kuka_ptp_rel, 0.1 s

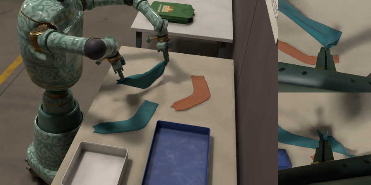R joints 111 26 -117 127 -136 74 -116, 405 -63 140, 31 13 -94, -41 91 -1, 2. L joints 100 32 -106 80 107 -75 60, 610 187 137, 25 -6 -97, 20 98 -1, 1. Torso joints 324. Base. Camera 770 -1667 1200, -14 81 -57, 98 19 4

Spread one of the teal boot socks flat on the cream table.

R: PTP_REL {A1 -0.11, A2 0.04, A3 0.14, A4 -0.03, A5 0.14, A6 0.09, A7 0.29}
R: GRIP(2.1)
L: PTP_REL {A1 -0.04, A2 0.14, A3 0.03, A4 0.02, A5 -0.01, A6 0.07, A7 -0.14}
L: GRIP(2.6)
SET_base({forward 1.9, left -17.4, turn_left -0.02})
